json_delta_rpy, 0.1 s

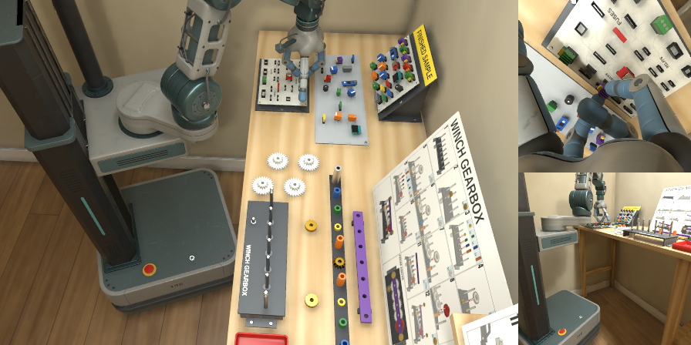R 522 15 852, 0 0 -100, 36 93 0, 80, tips 0 -123 138, 14 0 156, 0 -23 105, -13 0 156. Base. Camera 114 -912 1725, 17 57 -81, 96 -29 -1

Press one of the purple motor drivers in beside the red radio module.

{"arm": {"position": {"x": 0.0, "y": 0.0, "z": -2.2}}}
